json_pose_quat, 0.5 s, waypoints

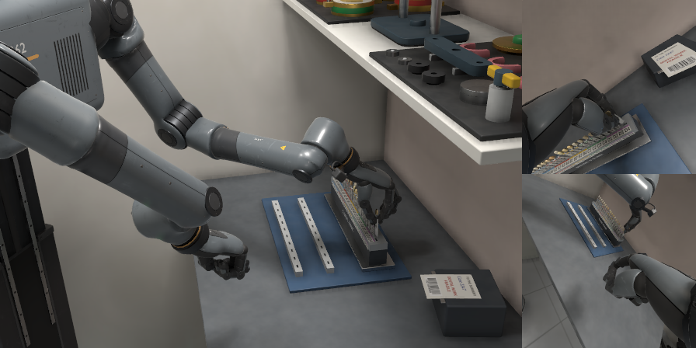R 442 -18 157, 1 0 -100, 46 89 0, 0, tips 36 77 95, 30 110 121, 6 41 65, -13 37 59. L 622 355 129, 4 3 -100, -81 -58 -5, 8, tips 23 -40 123, 24 -53 123, 6 -76 125, -15 -76 121. Base. Camera 890 -783 804, -38 81 -44, 91 41 -4
{"right": {"position": [0.442, -0.018, 0.157], "rotation": [0.004, 0.236, 0.972, 0.001], "gripper": 0.000, "thumb": [0.036, 0.077, 0.095], "index": [0.030, 0.110, 0.121], "middle": [0.006, 0.041, 0.065], "ring": [-0.013, 0.037, 0.059]}, "left": {"position": [0.622, 0.355, 0.129], "rotation": [0.022, -0.889, 0.458, -0.013], "gripper": 0.008, "thumb": [0.023, -0.040, 0.123], "index": [0.024, -0.053, 0.123], "middle": [0.006, -0.076, 0.125], "ring": [-0.015, -0.076, 0.121]}, "base": [0.000, 0.000, 0.000]}

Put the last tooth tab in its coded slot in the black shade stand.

{"right": {"index": [0.029, 0.110, 0.121], "middle": [0.006, 0.040, 0.065]}, "left": {"position": [0.622, 0.357, 0.117], "gripper": 0.000, "thumb": [0.025, -0.055, 0.117], "index": [0.023, -0.040, 0.118], "middle": [0.006, -0.075, 0.125], "ring": [-0.016, -0.076, 0.121]}}
